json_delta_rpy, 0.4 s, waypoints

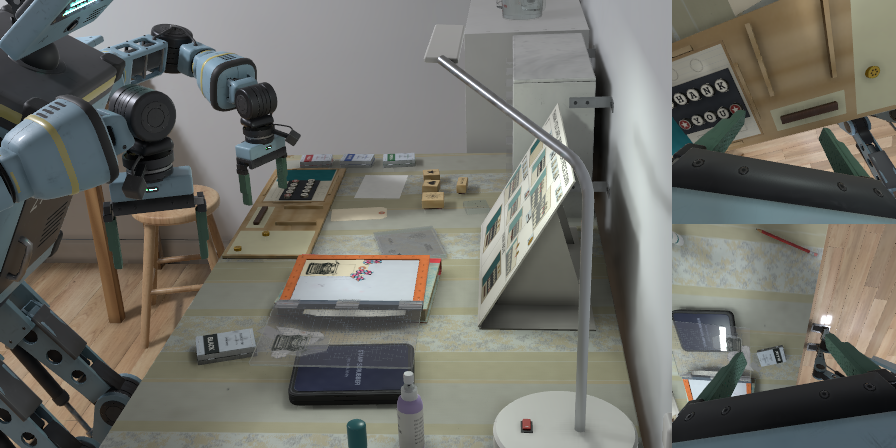R 437 -337 253, -2 -2 -100, -94 -35 2, 110. L 385 404 54, -1 1 -100, -49 -87 0, 103. Base. Camera 936 -1486 808, -19 90 -40, 98 17 -7

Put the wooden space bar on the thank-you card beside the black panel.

{"right": {"position": {"x": 0.4, "y": 0.0, "z": 0.3}}, "left": {"position": {"x": -2.5, "y": -39.0, "z": -9.8}, "rotation": {"roll": 0.1, "pitch": 0.1, "yaw": 28.7}}, "base": {"forward": 0.1, "left": 0.0, "turn_left": 0.0}}
